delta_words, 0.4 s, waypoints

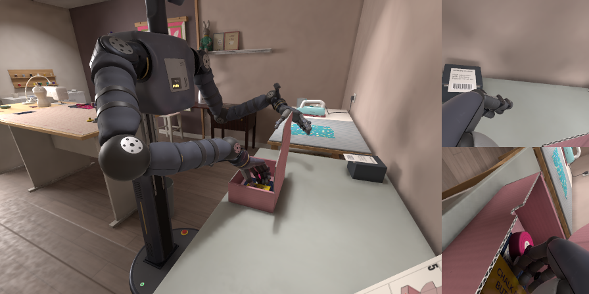R 135 416 645, 42 88 -20, 42 0 91, 43, tips 15 18 124, 21 77 125, 3 74 125, -13 70 122, -27 72 109. L 309 255 846, -25 62 -75, -95 0 32, 96, tips 15 21 119, 21 -112 121, 4 -114 121, -12 -115 117, -28 -111 98. Base. Camera 1316, 0 37 93, 100 1 0

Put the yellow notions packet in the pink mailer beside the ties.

R right 1 down 1 near 1 tipaway 0 open 7t500496500i500504500m500504500r500504500l500504500 L right 0t500500500i500496498m500500499r500501500l500499499 B500500500
